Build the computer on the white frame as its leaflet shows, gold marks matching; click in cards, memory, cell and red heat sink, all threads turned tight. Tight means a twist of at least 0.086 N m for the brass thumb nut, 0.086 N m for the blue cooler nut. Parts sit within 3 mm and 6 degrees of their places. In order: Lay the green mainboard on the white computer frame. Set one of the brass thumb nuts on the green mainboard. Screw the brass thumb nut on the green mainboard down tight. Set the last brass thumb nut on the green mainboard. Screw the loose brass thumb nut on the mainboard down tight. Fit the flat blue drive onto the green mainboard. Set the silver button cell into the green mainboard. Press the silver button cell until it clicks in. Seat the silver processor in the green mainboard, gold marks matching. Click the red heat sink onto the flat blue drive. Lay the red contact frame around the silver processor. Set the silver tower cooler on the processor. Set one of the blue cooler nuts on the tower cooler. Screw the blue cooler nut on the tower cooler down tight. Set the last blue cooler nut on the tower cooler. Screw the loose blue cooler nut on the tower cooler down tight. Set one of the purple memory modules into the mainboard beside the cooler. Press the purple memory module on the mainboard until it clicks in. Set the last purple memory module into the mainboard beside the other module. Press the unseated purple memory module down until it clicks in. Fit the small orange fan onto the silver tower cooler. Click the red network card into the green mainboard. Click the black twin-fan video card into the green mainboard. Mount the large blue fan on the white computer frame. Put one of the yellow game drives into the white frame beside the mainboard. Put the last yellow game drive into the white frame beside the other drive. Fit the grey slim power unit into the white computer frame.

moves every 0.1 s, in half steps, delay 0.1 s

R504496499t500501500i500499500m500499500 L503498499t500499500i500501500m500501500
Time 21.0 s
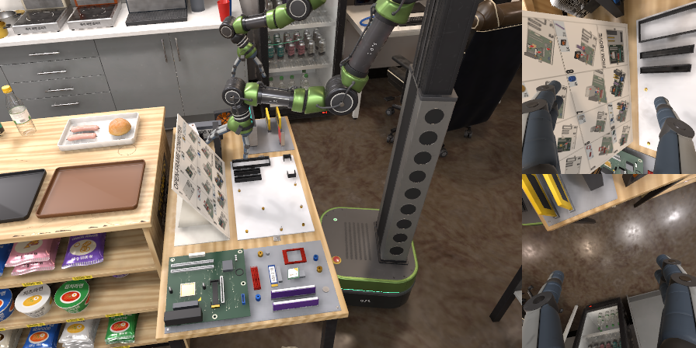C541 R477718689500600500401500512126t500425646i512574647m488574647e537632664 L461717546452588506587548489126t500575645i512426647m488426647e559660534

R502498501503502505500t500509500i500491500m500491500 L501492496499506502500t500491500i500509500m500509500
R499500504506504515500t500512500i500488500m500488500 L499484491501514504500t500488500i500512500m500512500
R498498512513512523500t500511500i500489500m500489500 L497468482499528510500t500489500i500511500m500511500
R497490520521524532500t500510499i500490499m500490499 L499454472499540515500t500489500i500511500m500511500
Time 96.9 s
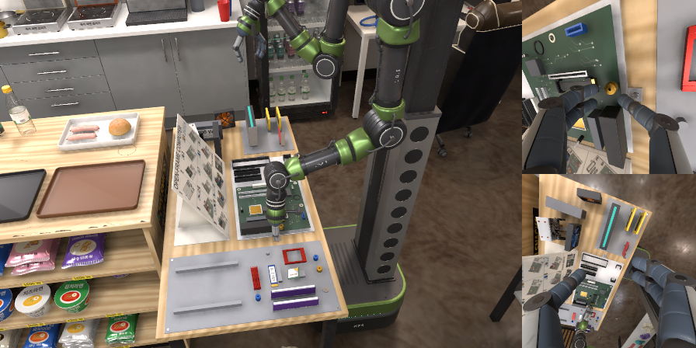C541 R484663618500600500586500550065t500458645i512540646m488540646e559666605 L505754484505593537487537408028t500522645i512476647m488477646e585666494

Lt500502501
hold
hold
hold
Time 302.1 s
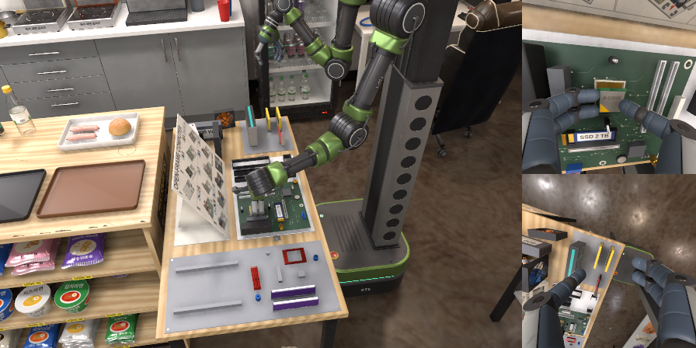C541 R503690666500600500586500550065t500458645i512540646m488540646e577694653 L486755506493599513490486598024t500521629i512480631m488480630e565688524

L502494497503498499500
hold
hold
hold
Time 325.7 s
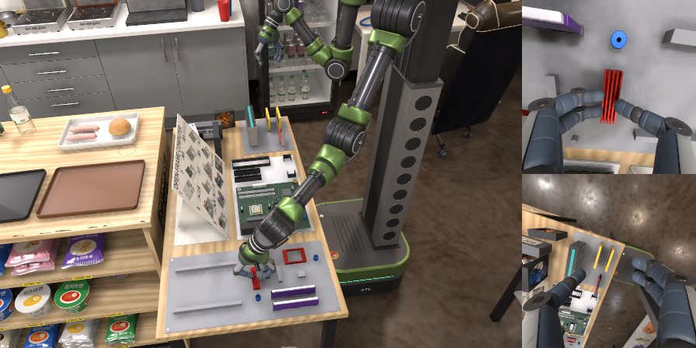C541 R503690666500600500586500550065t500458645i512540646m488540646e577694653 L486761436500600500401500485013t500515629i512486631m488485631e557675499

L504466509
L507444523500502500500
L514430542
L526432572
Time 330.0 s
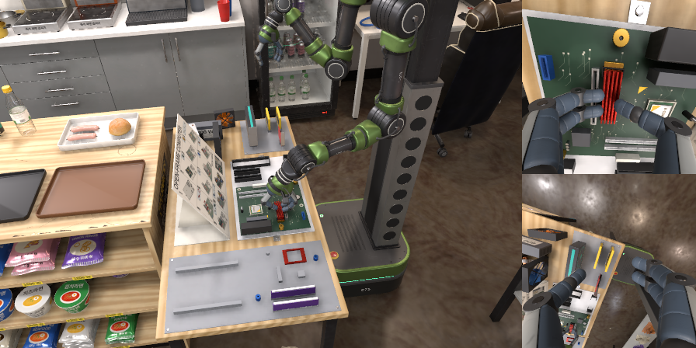C541 R503690666500600500586500550065t500458645i512540646m488540646e576694653 L507756503497600501401498488012t500515629i512486631m488486631e602693545

L503498499
hold
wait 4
L503504499
L504510500
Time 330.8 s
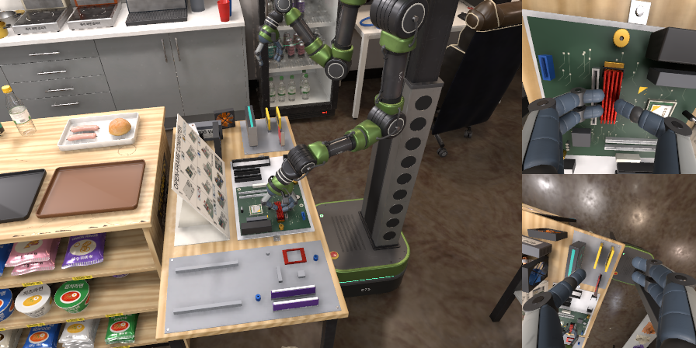C541 R503690666500600500586500550065t500458645i512540646m488540646e576694653 L507756503498600501401498488012t500515629i512486631m488486631e602693545

L506514501
L506520501
L508526502
L508528502
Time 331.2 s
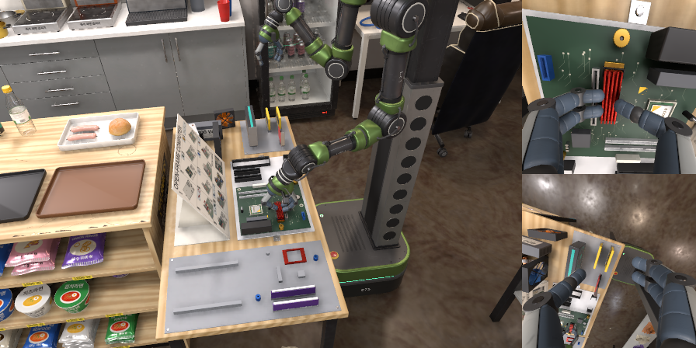C541 R503690666500600500586500550065t500458645i512540646m488540646e577693653 L507757503497600500401497488013t500515629i512486630m488486631e602693545

L508528502
hold
L509526501
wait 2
L506514501t500496499i500504499m500503499
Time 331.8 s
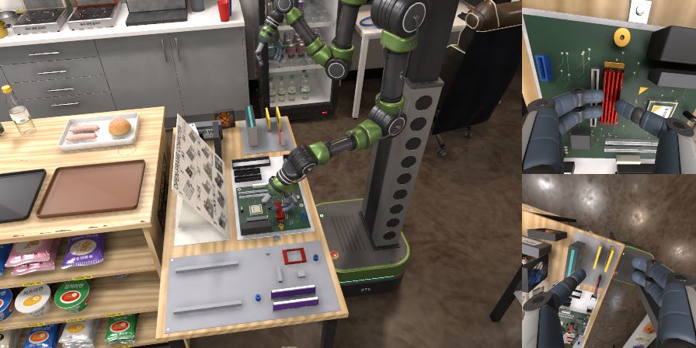C541 R503690667500600500586500550065t500458645i512540646m488540646e577694653 L507757503496600500401496488013t500515628i512486630m488486630e602693545

L504504500t500499500i500501500m500501500
L503498499t500501500i500499500m500499500
L501494498t500502500i500497500m500497500
L501492498t500504500i500496500m500496500
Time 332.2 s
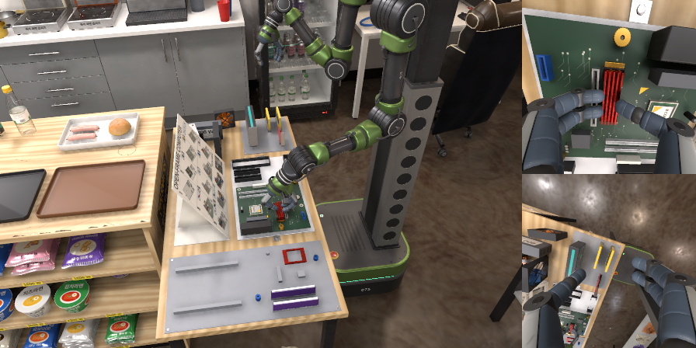C541 R502690666500600500586500550065t500458645i512540646m488540646e576694653 L507757503497600501401497488013t500516628i512486630m488486630e602694545

Li500496500m500496500
L502488501t500503501i500496501m500496501
L502484501
L502476501t500502502
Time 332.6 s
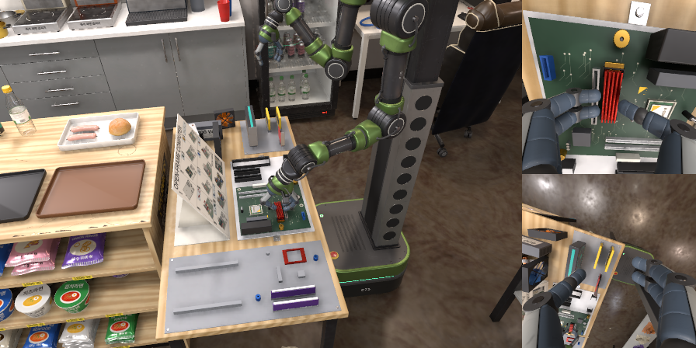C541 R503690666500600500586500550065t500458645i512540646m488540646e576694653 L507756503498600501401498488022t500520628i512481630m488481630e602693545

L502472501
L502476501
L503482499
L501490498
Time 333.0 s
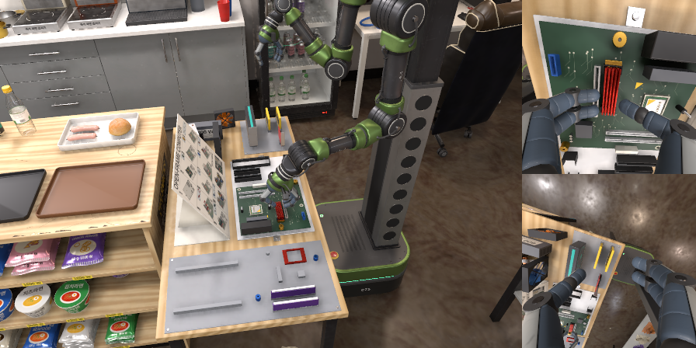C541 R503690666500600500586500550065t500458645i512540646m488540646e576694653 L507752503497600501401498488024t500521630i512480630m488480631e602693545

hold
hold
L502498501
hold
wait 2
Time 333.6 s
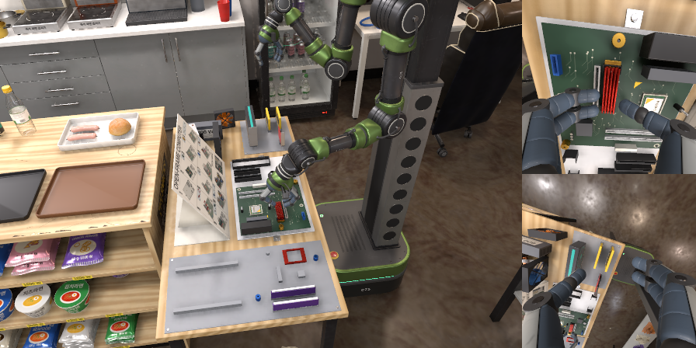C541 R503690666500600500586500550065t500458645i512540646m488540646e576694653 L507751503498600501401498488024t500521630i512480630m488480631e602693545

L504486500500504500500
L508472502500510500500
L513452506498516499500
L521436508498522499500
L528418512498528499500
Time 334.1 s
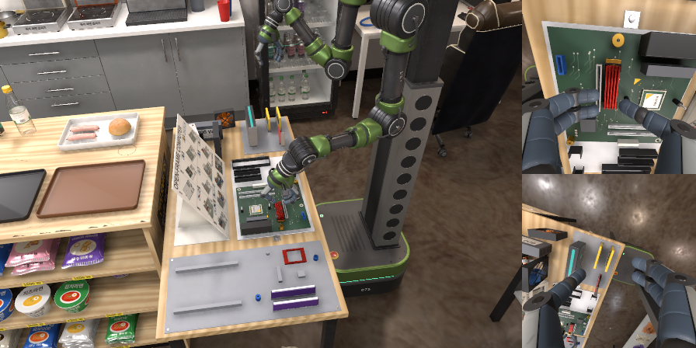C541 R503690666500600500586500550065t500458645i512540646m488540646e576694653 L508747504498600500400498492024t500521630i512480630m488480631e603693546

L536406515499534497500
L539400517499536497500
L541400518499536497500
L539408517501532498500
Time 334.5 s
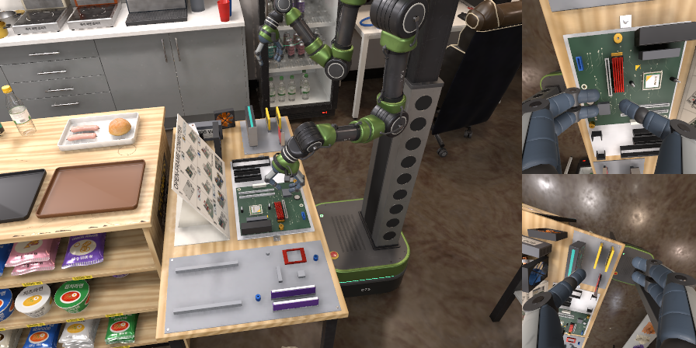C541 R503690666500600500586500550065t500458645i512540646m488540646e576694653 L513732506499600500400499510024t500521630i512480630m488480631e604693547

L534420514501528498500
L526438511501522498500
L518456509499516497500
L511474505
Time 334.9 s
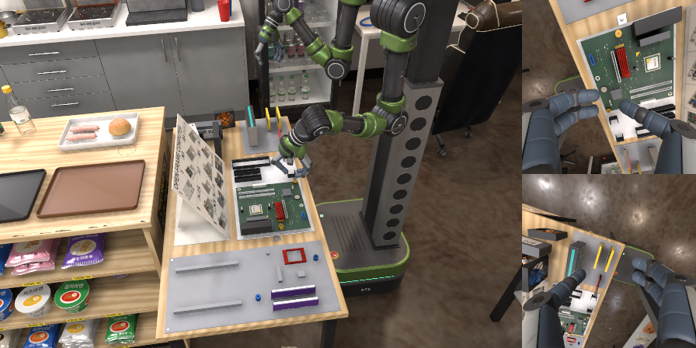C541 R503690666500600500586500550065t500458645i512540646m488540646e576694653 L518718508499600500404499527024t500521630i512480630m488480631e604693547

hold
L504496500500502500500
hold
hold
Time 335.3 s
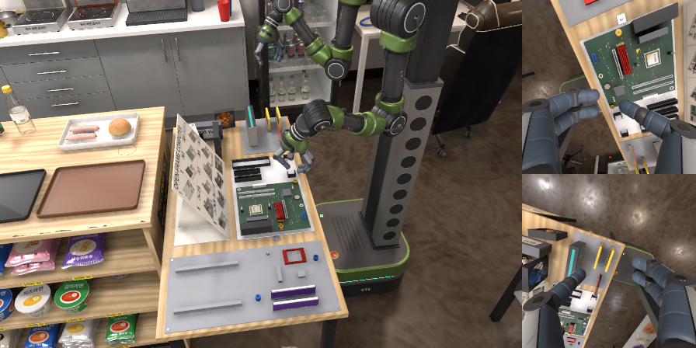C541 R503690666500600500586500550065t500458645i512540646m488540646e576694653 L520715509500600499405500531024t500521630i512480630m488480631e603693547

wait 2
L501498498500502500500
L502498497497504501500
L502498492494508501500
L503498488491512504500
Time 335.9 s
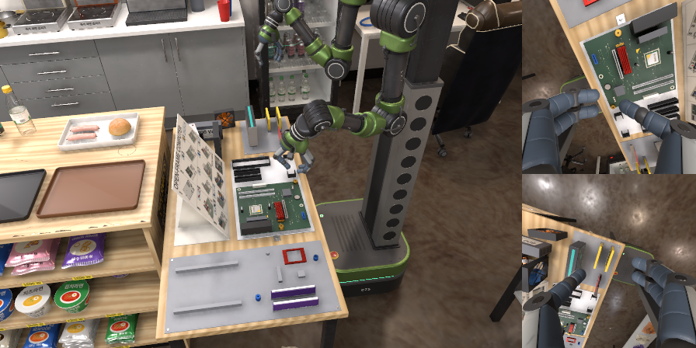C541 R503690666500600500586500550065t500458645i512540646m488540646e576694653 L520715509500600499405500532024t500521630i512480630m488480631e603693547

L502498485487516506500
L500496481484520507500
L499496478481522507500
L500494474479526508500
